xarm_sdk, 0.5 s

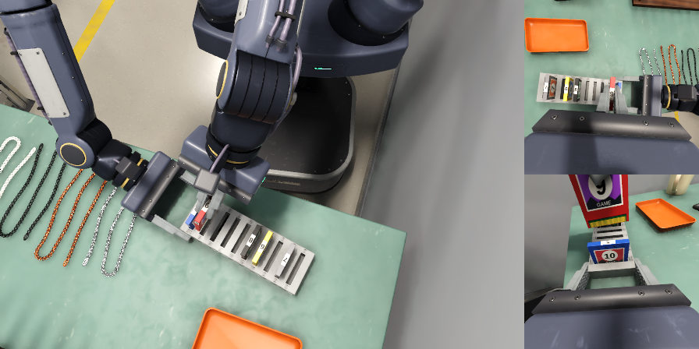R 536 -147 819, 33 83 -45, 93 -37 0, 77. L 549 -108 938, 42 -29 -86, -37 -92 13, 7. Camera 686 -2 1501, -33 -5 -94, -13 99 -1
right.set_servo_cartesian([536.5, -147.0, 818.9, -179.5, -63.0, 67.6])
right.set_gripper_position(595)
left.set_servo_cartesian([549.5, -108.0, 938.1, 171.4, -29.8, -17.4])
left.set_gripper_position(52)

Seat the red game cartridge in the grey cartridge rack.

right.set_servo_cartesian([536.7, -147.0, 818.8, -179.4, -63.0, 67.4])
right.set_gripper_position(519)
left.set_servo_cartesian([547.4, -111.5, 896.1, 170.5, -29.8, -17.0])
left.set_gripper_position(0)
